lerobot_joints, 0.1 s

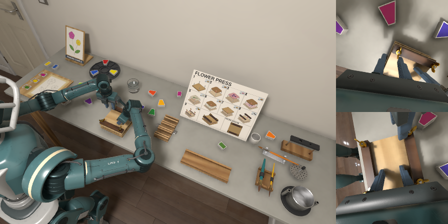R joints 67 45 -74 89 96 -70 -52, 502 -144 59, 1 49 -87, 100 -1 0, 41. L joints 66 -9 -53 54 44 -104 58, 541 -46 82, 3 1 -100, 16 -99 0, 32. Torso joints 411. Base. Camera -47 -657 1046, 58 24 -78, 43 -90 4
{"right_j1.pos": 66.8, "right_j2.pos": 44.7, "right_j3.pos": -73.8, "right_j4.pos": 89.1, "right_j5.pos": 96.5, "right_j6.pos": -69.8, "right_j7.pos": -51.7, "right_grip.pos": 37, "left_j1.pos": 66.4, "left_j2.pos": -9.2, "left_j3.pos": -52.7, "left_j4.pos": 53.8, "left_j5.pos": 44.2, "left_j6.pos": -104.2, "left_j7.pos": 58.0, "left_grip.pos": 29, "t1.pos": 410.9, "forward.pos": 0.0, "left.pos": 0.0, "turn_left.pos": 0.0}

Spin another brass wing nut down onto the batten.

{"right_j1.pos": 66.2, "right_j2.pos": 44.3, "right_j3.pos": -74.3, "right_j4.pos": 88.5, "right_j5.pos": 95.7, "right_j6.pos": -69.2, "right_j7.pos": -52.0, "right_grip.pos": 37, "left_j1.pos": 65.9, "left_j2.pos": -6.6, "left_j3.pos": -52.0, "left_j4.pos": 55.4, "left_j5.pos": 44.6, "left_j6.pos": -105.0, "left_j7.pos": 56.5, "left_grip.pos": 29, "t1.pos": 410.4, "forward.pos": 0.0, "left.pos": 0.1, "turn_left.pos": 0.0}
